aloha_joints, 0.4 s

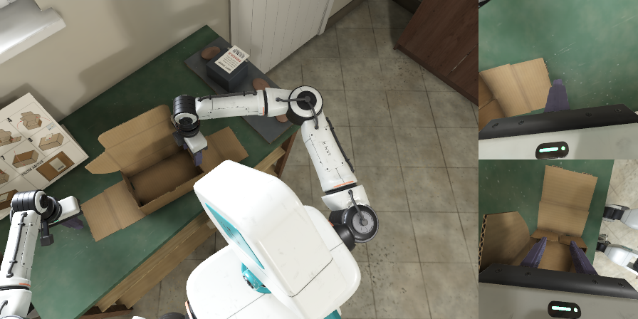R joints 103 13 -98 79 104 -84 -29, 496 -14 90, 1 6 -100, -100 -6 -1, 61. L joints 104 61 -112 86 98 -82 17, 492 408 25, 0 0 -100, 10 100 0, 0. Torso joints 205. Base. Camera 52 79 1052, 33 -21 -92, -51 -86 1
[1.823, 1.072, -1.947, 1.501, 1.704, -1.428, 0.301, 0.00, 1.794, 0.231, -1.707, 1.376, 1.823, -1.472, -0.504, 0.48, 0.205, 0.000, 0.000, 0.000]

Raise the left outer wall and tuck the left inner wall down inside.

[1.788, 1.052, -1.947, 1.499, 1.695, -1.396, 0.319, 0.00, 1.770, 0.228, -1.724, 1.376, 1.808, -1.457, -0.519, 0.47, 0.204, 0.000, 0.000, 0.000]
